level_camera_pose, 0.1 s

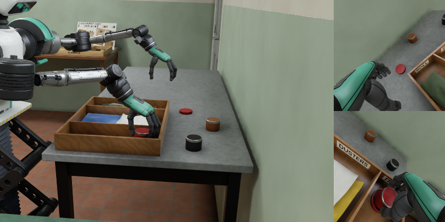R -67 430 1056, 0 100 0, 100 0 -7, 51, tips 15 13 124, 21 79 126, 4 79 125, -12 73 122, -27 75 109. L -13 335 1487, 0 100 -1, -98 1 20, 76, tips 15 -1 124, 21 -92 126, 4 -92 125, -13 -92 121, -27 -93 108. Base. Camera 1325, 1 32 95, 100 -3 0
R483607514500600500600500493051t500500500i500500500m500500500r500500500l500500500 L497584622500600499402501520076t500500500i500500500m500500500r500500500l500500500 B500500500

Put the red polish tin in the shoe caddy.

R483608514500600500600500493036t500506499i500497500m500498500
